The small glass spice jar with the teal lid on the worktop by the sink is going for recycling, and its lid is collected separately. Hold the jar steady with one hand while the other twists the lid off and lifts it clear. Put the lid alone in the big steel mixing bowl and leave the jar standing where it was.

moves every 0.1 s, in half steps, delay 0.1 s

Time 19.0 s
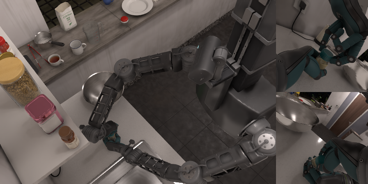C558 R446826390501600501557499582030t515522624i524566625m506567625r490543555e471751442 L443841396476536590597504524015t517469623i524442623m506436623r490456556e546782321

R500500497497394500500
R499500496497394500500e497462525
R499500496497394500500t503534488i497484495m499485494r500501500
R500500497497394500500t502533489i497485495
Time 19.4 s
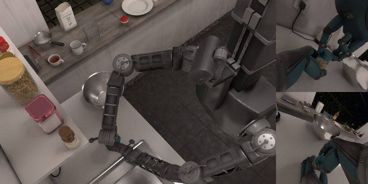C558 R445826390500600502486499599030t515521624i524565625m506567625r490543555e470742444 L443841395477536590597504524015t516469623i524441623m507436623r490456556e546782321

R500500497497394500500t503537486i497483494m500484493e501478568
R500500497497394497500t503541483i497481493m500482492
R503500497497396497500m500482493
R503500497499396499500
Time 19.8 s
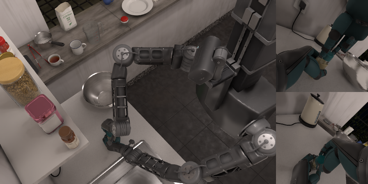C558 R445826390500600501421499562030t516521624i523565625m506566624r490544555e470736455 L443841395477537590597503524015t516469623i524441623m507436623r490456556e546782321

R503500497499396499500i498481493
R503500500500396497500e526506602
R501502501500400497500e532526603
R500502503499410499500
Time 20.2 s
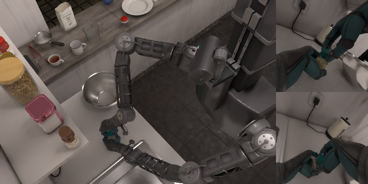C558 R445825389500600501400500491030t515521624i524565625m506567625r490544555e473734472 L443841395477536590597503524015t516469623i524442623m507436623r490456556e546782321

R499498501499428499500e526516559
R499492501499448499500
R496492501499470499500
hold
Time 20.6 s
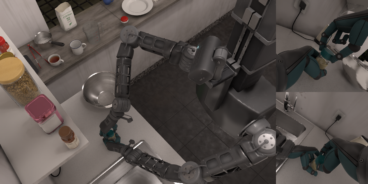C558 R446825389500600501419500441030t515522624i524565625m506567625r490544555e479737486 L443841395477536590597503524015t516469623i524442623m507436623r490456556e546782321

R499500501500498500500
hold
hold
R499490501
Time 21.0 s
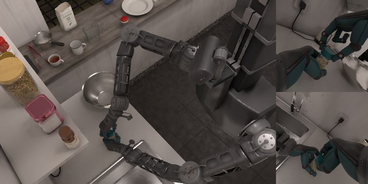C558 R445824389500600500423500437029t515522624i524566625m506567625r490544555e479737487 L443841395477536590597503524015t516469623i524442623m507436623r490456556e546782321

R498480504
R495464515500502500500
R494456528500504500500 Lt497476491i498508498m498511494
R493454545499506499500t505539484i496479492m500481491 Lt498492497i499502499m499504498r500501500
